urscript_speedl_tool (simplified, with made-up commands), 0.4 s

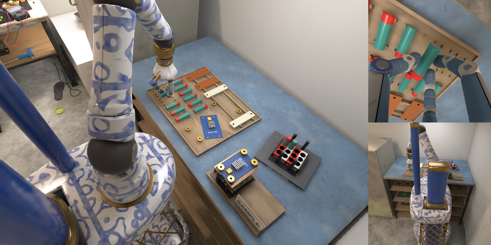R -66 683 694, -2 100 -1, -55 0 83, 20, tips 0 -23 147, 11 8 147, -14 9 146. Base. Camera 1597, 1 79 61, 100 -2 0

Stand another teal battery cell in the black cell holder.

speedl(in_tool([0.053, 0.060, -0.030, 0.01, 0.62, 0.00]), a=5)
rq_move(247)
set_thumb([0.000, 0.000, 0.000])
set_index([0.000, 0.000, 0.000])
set_middle([0.000, 0.000, 0.000])
set_base([0.000, 0.000, 0.000])
